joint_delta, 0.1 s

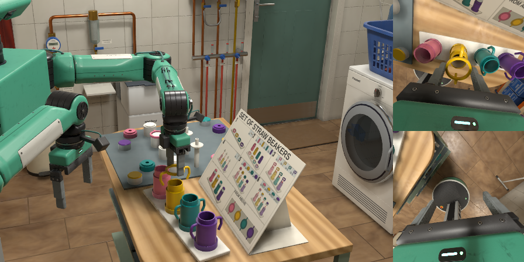R joints 99 68 -81 140 -74 99 -94, 362 -269 269, 0 0 -100, -21 -98 0, 110. L joints 87 27 -88 103 87 -91 -71, 554 64 165, 0 0 -100, 55 -83 0, 59. Torso joints 648. Base. Camera 737 -1224 873, -8 91 -41, 99 10 2

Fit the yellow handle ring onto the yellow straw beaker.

L479500490497479517509490 B500500500
